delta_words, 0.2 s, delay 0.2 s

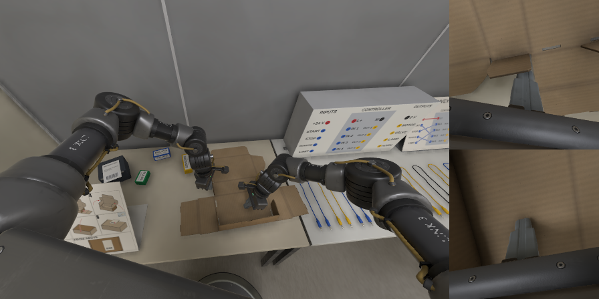R 100 746 333, -34 94 -6, -17 0 99, 0. L -68 693 398, 10 100 2, -26 4 -96, 0. Base. Camera 1543, 0 74 67, 100 0 0

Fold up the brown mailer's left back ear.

R right 2 down 10 near 1 tipaway 0 open 1 L right 47 down 27 away 10 tipaway 1 tipright 6 open 1 B500500500
